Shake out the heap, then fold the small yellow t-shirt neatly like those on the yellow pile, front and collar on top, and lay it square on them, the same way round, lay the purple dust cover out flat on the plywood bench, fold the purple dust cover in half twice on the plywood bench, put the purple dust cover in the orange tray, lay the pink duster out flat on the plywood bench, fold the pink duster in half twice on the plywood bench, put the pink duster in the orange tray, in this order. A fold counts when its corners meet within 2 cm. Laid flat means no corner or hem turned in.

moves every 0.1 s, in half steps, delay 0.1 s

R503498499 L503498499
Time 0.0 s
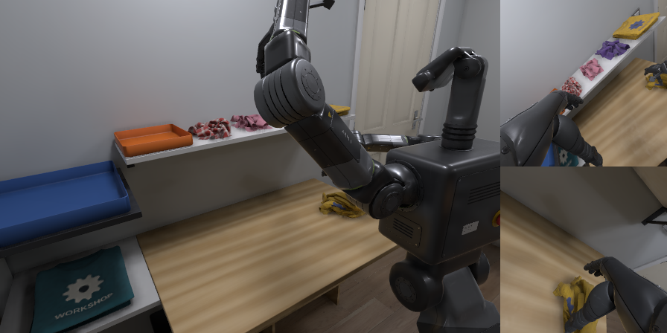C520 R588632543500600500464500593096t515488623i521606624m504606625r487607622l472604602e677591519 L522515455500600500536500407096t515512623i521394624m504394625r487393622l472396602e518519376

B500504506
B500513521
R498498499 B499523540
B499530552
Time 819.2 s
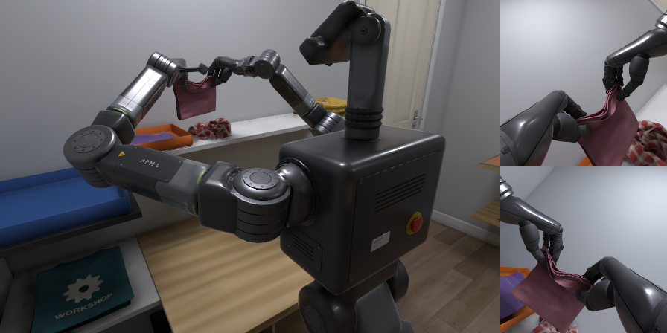C520 R463520512436567538442426534001t517540624i521557625m504555625r487551622l473552610e564562490 L441520499496567574504574433001t515464626i520447626m504448626r487452622l472452610e423544382

B544548500
B540544500
B536538500
B531533500
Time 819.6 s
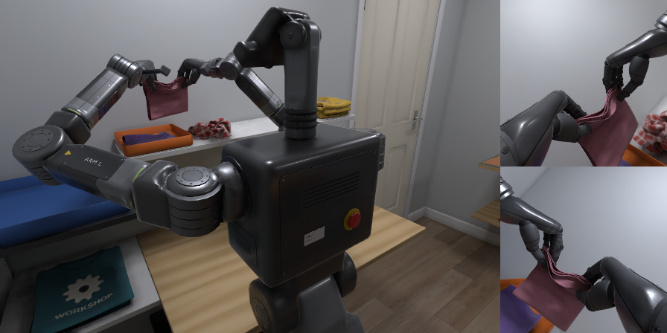C520 R436520518436567538442426534001t517540624i521557625m504555625r487551622l473552610e537562495 L414520504496567574504574433001t515464626i520447626m504448626r487452622l472452610e396544387

R512496500499500502500 B525528500
B519521500
B513514500
B507507500
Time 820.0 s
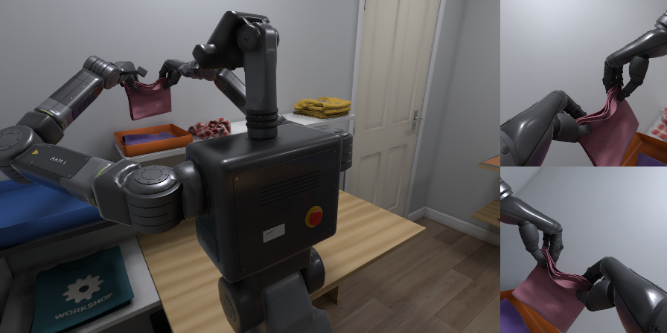C520 R420520521436567538443426535001t517540624i521557625m504555625r487551622l473552610e522562499 L398520508496567574504574433001t515464626i520447626m504448626r487452622l472452610e380544391

hold
hold
hold
hold
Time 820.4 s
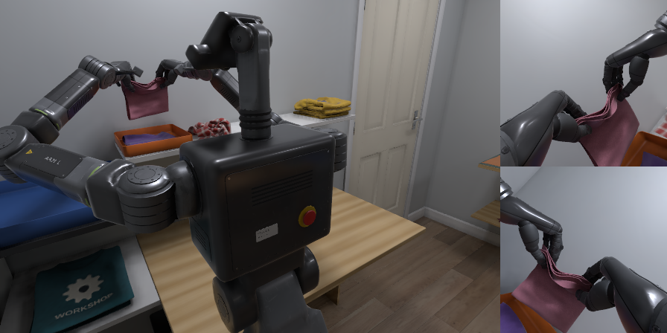C520 R419520521436567538443426535001t517540624i521557625m504555625r487551622l473552610e519562499 L397520508496567574504574433001t515464626i520447626m504448626r487452622l472452610e377544391

hold
L498500499
hold
L508496498
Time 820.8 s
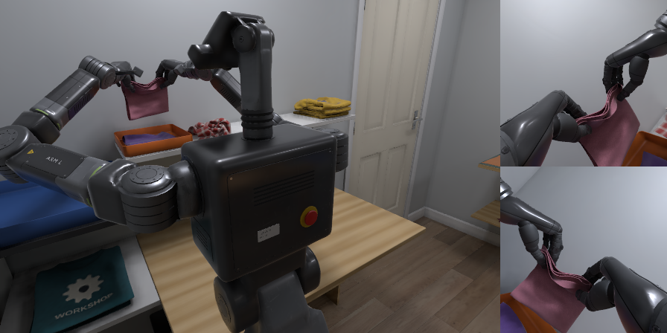C520 R418520522436567538443426535001t517540624i521557625m504555625r487551622l473552610e519562499 L396520508496567574504574433001t515464626i520447626m504448626r487452622l472452610e377544391

hold
R507496500
hold
hold
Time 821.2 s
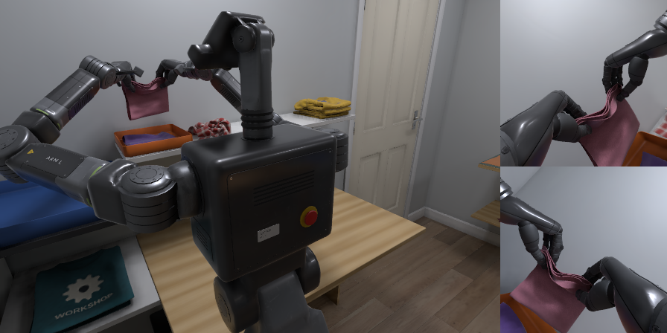C520 R418520521436567538443426535001t517540624i521557625m504555625r487551622l473552610e519562499 L397520508496567574504574433001t515464626i520447626m504448626r487452622l472452610e377544391

hold
hold
hold
hold
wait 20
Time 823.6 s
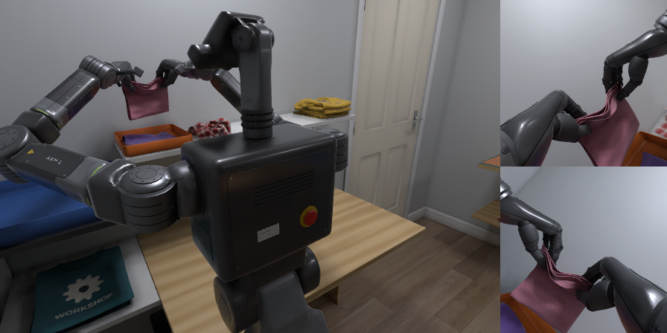C520 R418520522436567538443426535001t517540624i521557625m504555625r487551622l473552610e519562499 L397520508496567574504574433001t515464626i520447626m504448626r487452622l472452610e377544391

hold
R499502502500502500500 L498500503500502500500
R494506506500504500500 L492504509500504500500
R488512512500504500500 L485512517500506500500
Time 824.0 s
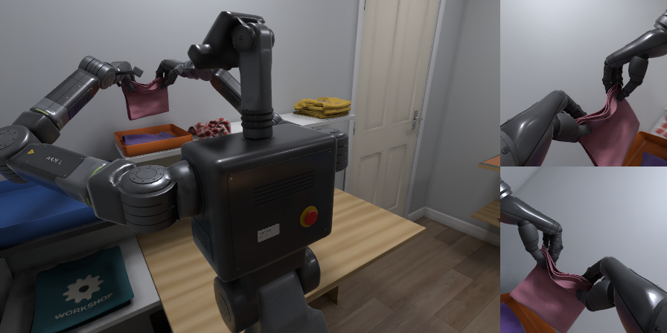C520 R418520522436567538443426535001t517540624i521557625m504555625r487551622l473552610e519562499 L396520509497567574503574433001t515464626i520447626m504448626r487452622l472452610e377544391

R484516514500506500500 L481516519502506501500
R484520514500508500500 L480520521502506501500
R486520512502508501500 L480520521500506500500
R488520512502508501500 L484520518500508500500
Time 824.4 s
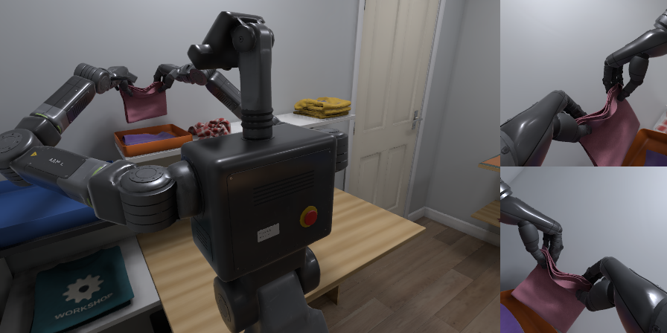C520 R414524525438567541444426538001t517540624i521557625m504555625r487551622l473552610e516563498 L392525513500567574500574433001t515464626i520447626m504448626r487452622l472452610e378547393

R488522512500506500500 L485520517500508500500
R488524512500506500500 L485524517500506500500
R487526513500506500500 L484524518502504501500
R489526514500506500500 L486528519502504501500
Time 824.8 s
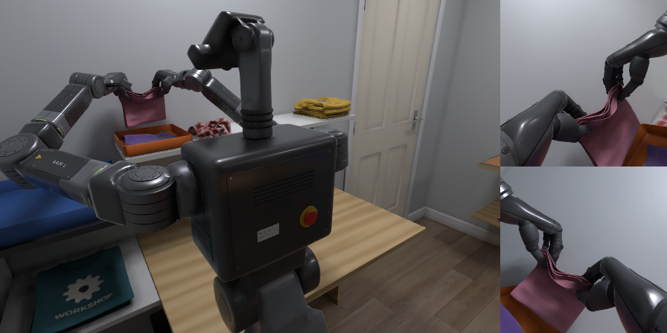C520 R411529528440567544446426540001t517540624i521557625m504555625r487551622l473552610e514566497 L388529517503567574497574433001t515464626i520447626m504448626r487452622l472452610e378550395

R490528513500504500500 L490528517500504500500
R495530509500504500500 L493528512500504500500
R498530503500504500500 L496528507500504500500
R502528497500502500500 L504530498497502501500
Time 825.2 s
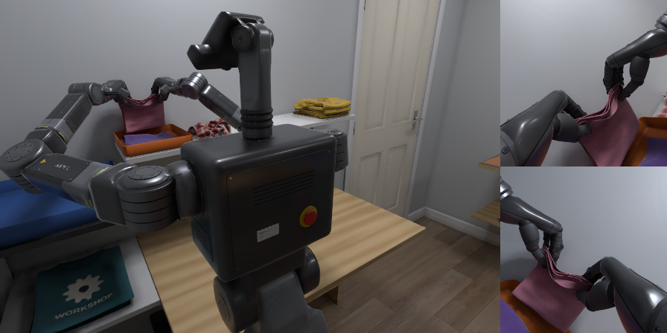C520 R409536531442567546447426542001t517540624i521557625m504555625r487551622l473552610e513569496 L385536520506567574495574433001t515464626i520447626m504448626r487452622l472452610e379554398

R507530493499498497500 L509530489497498501500e493504484
R514522485498494496500 L515524479497494501500e490498475
R517518480498494496500 L518516474497494501500
R519512476498494496500 L523510470496494500500
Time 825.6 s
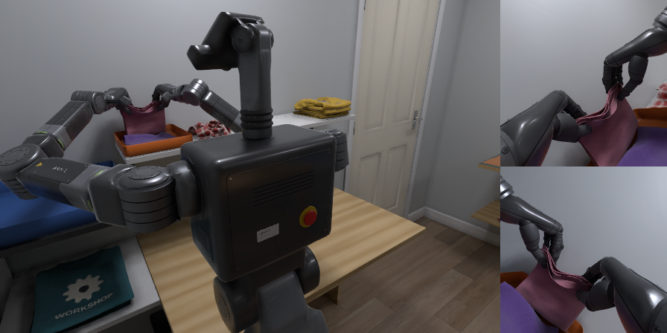C520 R409542529442569544445427542001t517540624i521557625m504555625r487551622l473552610e514573496 L386542518504568573496573432001t515464626i520447626m504448626r487452622l472452610e377555395

R519514476498494496500 L523514470493494500500
R519514476496494495500 L522514471493494500500
R518516478494494494500 L520516475493496500500
R515512483496496495500 L515512479493496500500
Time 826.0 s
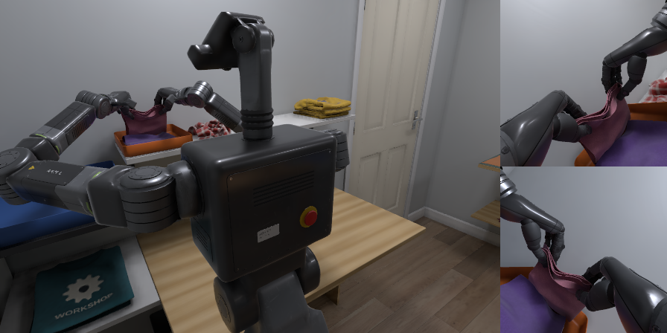C520 R413545524443571540441430541001t517540624i521557625m504555625r487551622l473552610e517576497 L390545512501571570499570429001t515464626i520447626m504448626r487452622l472452610e375556389

R511508486498498496500 L512508484
L508502491
hold
hold
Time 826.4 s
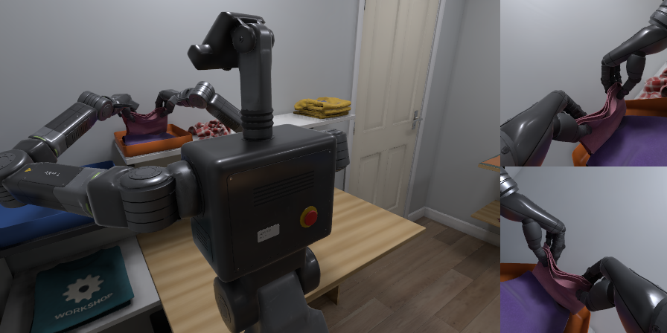C520 R414547521444573538439432541001t517540624i521557625m504555625r487551622l473552610e519577497 L391547509500573568500568427001t515464626i520447626m504448626r487452622l472452610e375556387

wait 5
R505498499 L507500497
R508502495498498499500 L508502495497500501500
R509506494e510500504 L509506494496498500500
R509506494498498496500 L509506494496498500500
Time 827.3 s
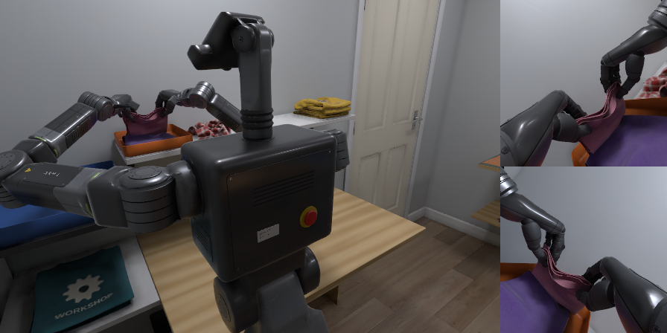C520 R414547521444574538439432541001t517540624i521557625m504555625r487551622l473552610e519577497 L392548509500573568500568427001t515464626i520447626m504448626r487452622l472452610e375556387

R509506494 L509506494
R508506495499500497500 L507506493496500502500
R508508495498500496500 L507506493496500502500
R508508495 L509506494497498501500
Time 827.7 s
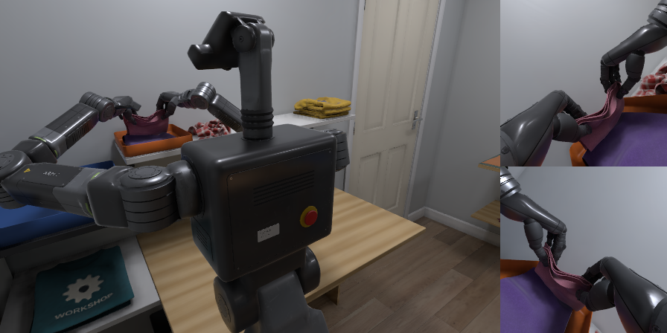C520 R415549520445575537437434541001t517540624i521557625m504555625r487551622l473552610e520577498 L393550508500575566501566425001t515464626i520447626m504448626r487452622l472452610e374556386

R507508493497498498500 L509508494496498500500
R507508493 L509508494
R508506495499498497500 L507506493495500501500
R508506495498500496500 L507506493
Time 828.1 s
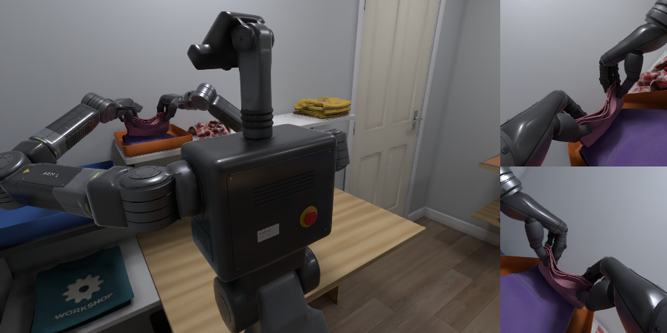C520 R416552519446577534436436542001t517540624i521557625m504555625r487551622l473552610e521578498 L393552507499577564501564423001t515464626i520448626m504448626r487452622l472452610e374556386

R506506494498500496500 L507506493496498500500
R506506494498498496500 L507508493496498500500
R506508494499498495500 L506508494495498501500
R507508497498498496500 L508508495495498501500
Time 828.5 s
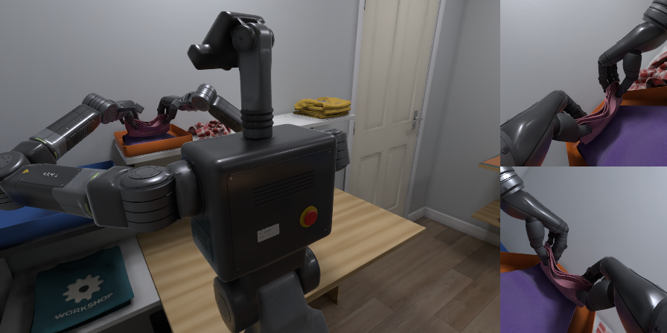C520 R416553518448579533434438542001t517540624i521557625m504555625r487551622l473552610e521578498 L394554505499579562502562421001t515464626i520448626m504448626r487452622l472452610e374557385

R507506497498498496500 L508506495493498500500
R507508497496500495500 L506506494
R507508497496500495500 L506506494496500500500
R506508494498498496500 L506510494496498500500
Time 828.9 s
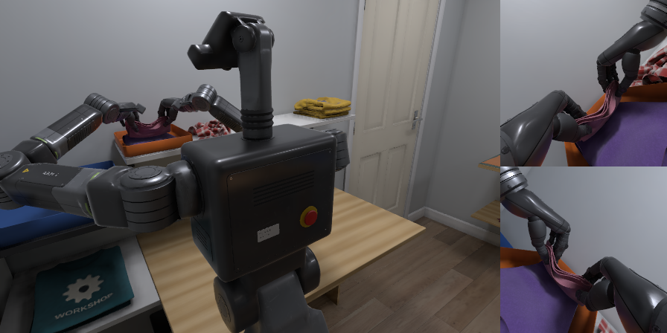C520 R417556517450581531431441543001t517540624i521557625m504555625r487551622l473552610e521578498 L395555504498581558503558419001t515464626i520448626m504448626r487452622l472452610e374556385

R505506496498498496500 L506508494493498500500
R505508496499498495500 L508508495
R507508497497500493500 L508506495495500501500
R507508497496500495500 L506508494493498500500
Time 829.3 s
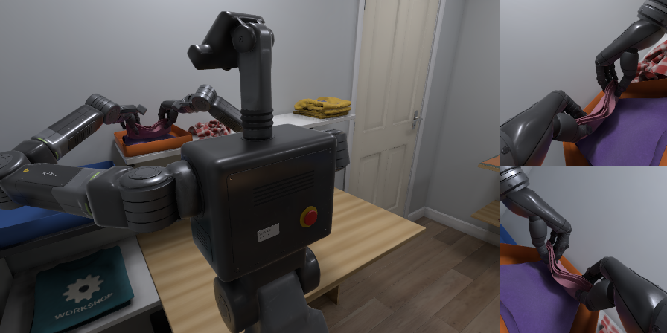C520 R417558516453583529429444543001t517540624i521557625m504555625r487551622l473552610e521578498 L395558503498583555503555417001t515464626i520448626m504448626r487452622l472452610e374556385

R505506496496500495500 L505508496493498500500
R505508496497498493500 L505508496493500500500
R505508496497498493500 L505508496493500500500
R505508496497500493500 L505506496493500500500
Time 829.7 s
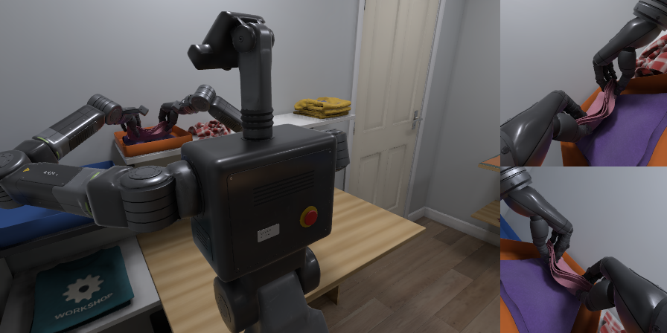C520 R418560516456586527427449544001t517540624i521557625m504555625r487550622l473552610e521578498 L396560502497586551504551414001t515464626i520448626m504448626r487452622l472452610e374556386

R505508496497500493500 L507508497493498500500
R505506496 L507506497494498499500
R505504499
R505500499498500499500
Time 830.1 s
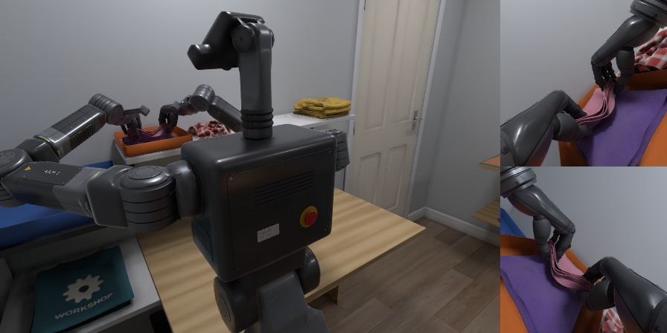C520 R418562515459588525424452545001t517540624i521557625m504555625r487550622l473552610e521577498 L397562502497588547505547412001t515464626i520448626m504448626r487452622l472452610e375555387

hold
hold
hold
R505498499499500497500t500512495i499492497m500497498r500501499l499501500 L502498497496500502500t502479493i500511496m500504497r500499500l500498500
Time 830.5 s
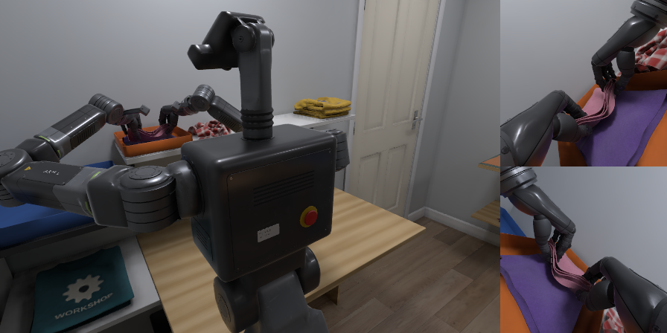C520 R418562515460588524424453545001t517540624i521557625m504555625r487550622l473552610e521577498 L397562502498588547505547412001t515464626i520448626m504448626r487452622l472452610e375555387

R509500496495500492500t499505498i499496498m500499499r500504499l499504500 L502500492490500501500t501485496i500507498m500503498l500497500e502484504
R509500496492500486500t498493500i500505500m500507500r500511500l500512500 L502500492484500500500t500497498i501495500m500496499r500493499l500491500
R509498496491500485500t498495501i500502500m500503500r500507500l500506500 L502498492482500498500t500500498i500496499r500495499
R508494498491500485500t498490501i500506500m500508500r500509500l500506500 L502496492479500499500t500499498i500496498m500496499r500492499l500494500
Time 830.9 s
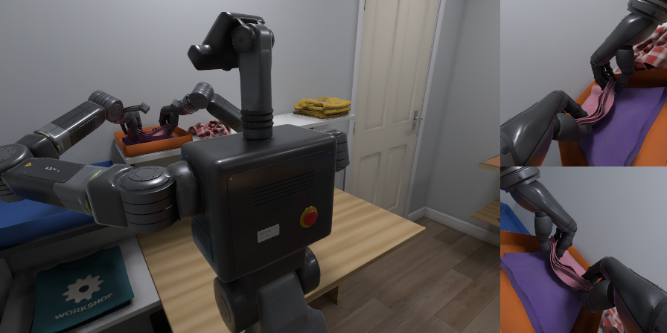C520 R420563514466592520421460547006t516537623i521559625m504558625r487557622l472559610e520575498 L397563500498592540505540408003t515463625i521445626m504446626r487448622l472446609e375553387

R508496495491500485500t499496501i500503501m500503501r500503500l500503500 L504496493479500499500t500500499i500496499r500496500
R508496495490500482500t500493500i500506500m500507500r500507500l501507500 L506496494481500500500t500503499i500495499m500495500r500494500l500494500
R508496495490500482500t500498500i500503500m500503500r500503500l500503500 L506496494481500500500t500503500i500497500m500497500r500497500l500496500
R509494496491500485500t500495500i500505500m500506500r501506500l500507500 L506494494482500498500t500507500i500495500m500493500r500493500l500493500
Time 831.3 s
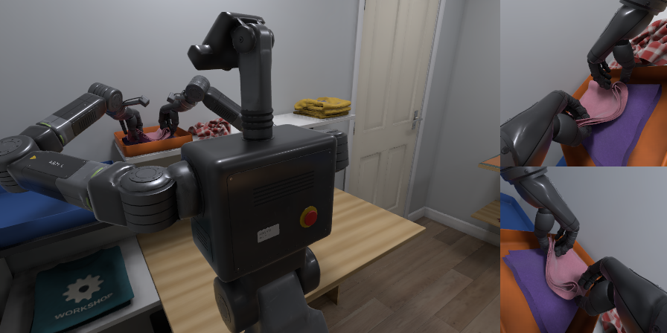C520 R421563514477596514417473550019t515530624i521564626m504564625r487564622l473565610e516570497 L397563499498596527505527404009t515464624i521440625m504441625r487441621l472440609e376549391

R509494496492500486500t500498500i500502500m500502500r500502500l500502500 L504494493484500500500t500504501i500497501m500496500r500496500l500497500
R508494495493500489500t500494500i500505500m500505500r500506500l500507500 L504494493487500499500t500507500i500494500m500493500r500493500l500492500
R508496495495500490500t500490500i500509500m500509500r500510500l500510500 L504494493488502500500t500511500i500490500m500490500r500490500l501490500
L503496495t500513500i500488500m500488500r500488500l500488500
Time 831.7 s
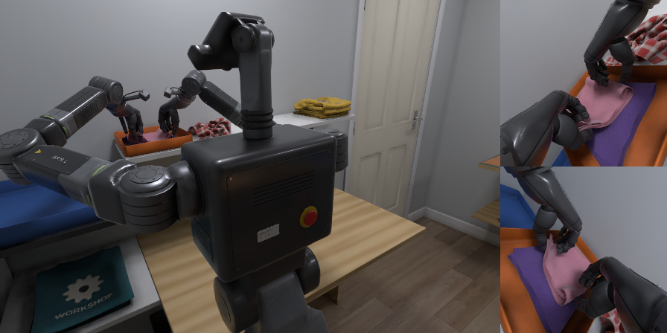C520 R422562513486599508415484551029t515525624i521569625m504569625r487569622l473571610e513565496 L397563497499599516505516401022t515471624i521435625m504434625r487434621l472433610e378546394

L504496498497500501500l500491500
R505498499
hold
hold
